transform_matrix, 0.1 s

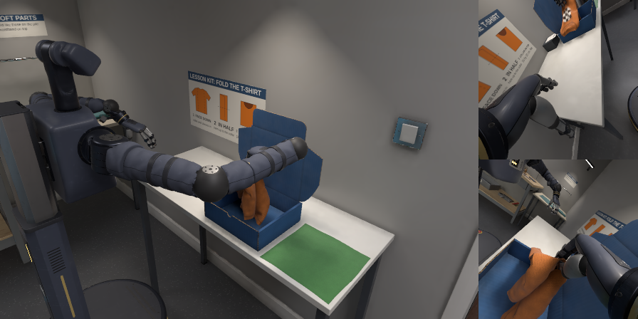R 476 -406 1006, 0 37 -93, 0 93 37, 0, tips 8 50 120, 18 57 126, 2 60 128, -12 49 122, -27 51 109. L 386 209 933, 8 -15 -99, -53 83 -16, 96, tips 15 12 123, 21 -106 124, 4 -106 125, -12 -107 122, -28 -101 104. Base. Camera -269 -1077 1549, 64 63 -44, 70 -71 1
right matrix: -1.000 0.004 -0.003 0.476 0.002 0.928 0.372 -0.406 0.004 0.372 -0.928 1.006; gripper: 0.000; thumb: 0.008 0.050 0.120; index: 0.018 0.057 0.126; middle: 0.002 0.060 0.128; ring: -0.012 0.049 0.122; little: -0.027 0.051 0.109
left matrix: -0.844 -0.531 0.077 0.386 -0.537 0.831 -0.146 0.209 0.013 -0.164 -0.986 0.933; gripper: 0.096; thumb: 0.015 0.012 0.123; index: 0.021 -0.106 0.124; middle: 0.004 -0.106 0.125; ring: -0.012 -0.107 0.122; little: -0.028 -0.101 0.104
base: 0.000 0.000 0.000

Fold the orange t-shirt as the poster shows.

right matrix: -1.000 0.002 -0.004 0.476 0.001 0.926 0.377 -0.409 0.005 0.377 -0.926 1.002; thumb: 0.019 0.072 0.108; index: 0.020 0.036 0.117; middle: 0.005 0.044 0.121
left matrix: -0.844 -0.531 0.077 0.386 -0.537 0.831 -0.146 0.209 0.013 -0.165 -0.986 0.933; middle: 0.004 -0.107 0.125; ring: -0.012 -0.108 0.121; little: -0.028 -0.104 0.102
